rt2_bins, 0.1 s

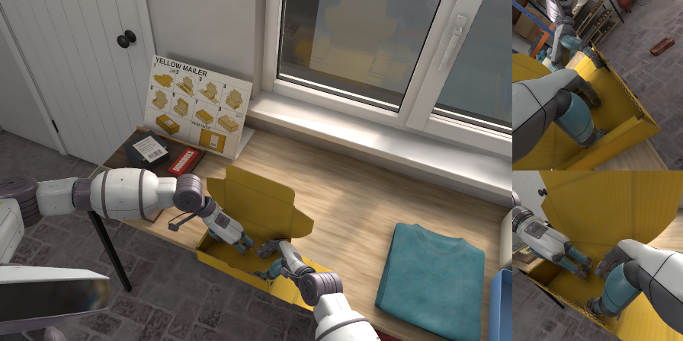R 659 -105 802, -19 68 -71, 97 26 -1, 53, tips 20 23 152, 29 96 155, 5 96 155. L 691 10 785, 22 -3 -98, 3 100 -2, 59, tips 21 -18 153, 30 -97 155, 6 -97 154. Base. Camera 101 -323 1895, 61 27 -75, 43 -90 3

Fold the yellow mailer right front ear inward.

0 132 118 130 129 128 121 135 129 127 129 128 128 128 128 128 128 128 128 128 128 128 128 121 128 128 128 128 128 128 128 128 128 128 128 128
